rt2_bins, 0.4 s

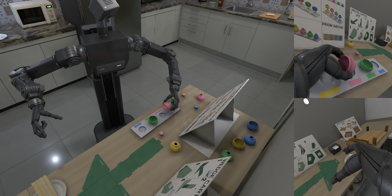R 506 -387 232, 59 60 -53, 71 -70 0, 81, tips 13 -11 103, 20 89 104, 5 90 105, -8 34 56, -18 33 50. L 480 234 66, 17 -82 -54, -98 -20 0, 53, tips 12 -6 105, 20 -72 105, 5 -72 105, -8 -34 52, -17 -33 47. Base. Camera 1115 -247 796, -68 35 -65, 46 89 0

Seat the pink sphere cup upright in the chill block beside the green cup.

0 128 128 128 128 128 128 0 128 128 128 128 128 128 128 128 128 128 128 128 128 128 128 131 130 127 176 137 104 134 128 128 128 128 128 128 128 128 128 128 128 126 128 128 126 128 128 128
